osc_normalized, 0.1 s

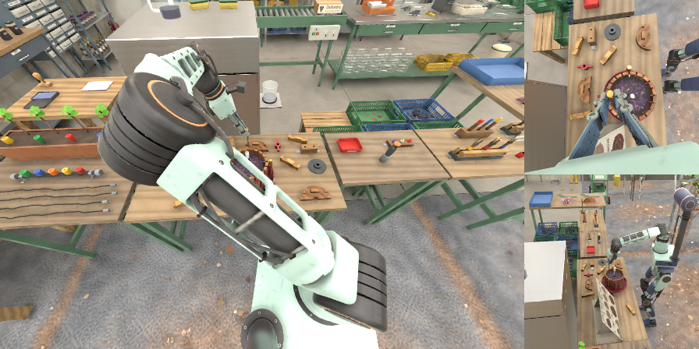R 500 287 1079, 19 -36 -92, -91 -41 -2, 15. Base. Camera -9 145 1539, 56 8 -82, 14 -99 0

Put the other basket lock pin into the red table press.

[-0.087, 0.132, 0.001, 0.005, -0.002, -0.085, 1.00, 0.000, 0.000, 0.000]
